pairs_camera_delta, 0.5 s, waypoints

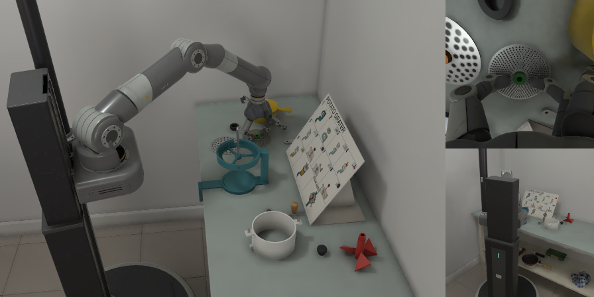R 146 -52 2078, 3 80 60, 82 -36 44, 34, tips 0 -30 158, 30 124 158, 0 28 160, -30 124 158. Base. Camera 1212, -3 -80 -60

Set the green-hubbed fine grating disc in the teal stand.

rotation rx=-0.2 ry=+0.8 rz=-0.4 grip=-10 thumb thumb_x=+0 thumb_y=+5 thumb_z=+0 index index_x=+0 index_y=+1 index_z=-1 middle middle_x=+0 middle_y=-5 middle_z=+0 ring ring_x=+0 ring_y=+1 ring_z=-1 | base forward=+0 left=+0 turn_left=+0.0
